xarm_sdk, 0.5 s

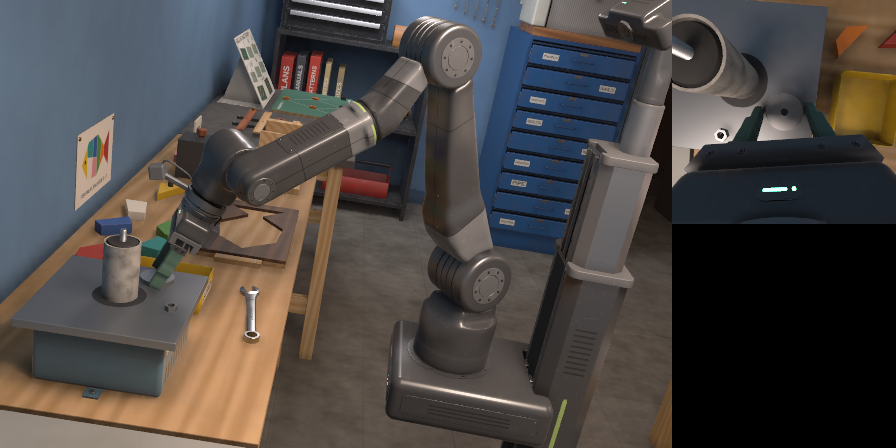R 581 236 126, 42 10 -90, 25 -97 0, 62. Base. Camera 269 1303 648, 4 -94 -34, -98 -10 16
arm.set_servo_cartesian([580.6, 236.5, 125.7, 179.9, -25.5, 14.2])
arm.set_gripper_position(476)
base.move(0.0, 0.0, 0.0)

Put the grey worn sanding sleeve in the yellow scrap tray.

arm.set_servo_cartesian([579.9, 246.1, 149.0, 179.8, -25.4, 14.8])
arm.set_gripper_position(602)
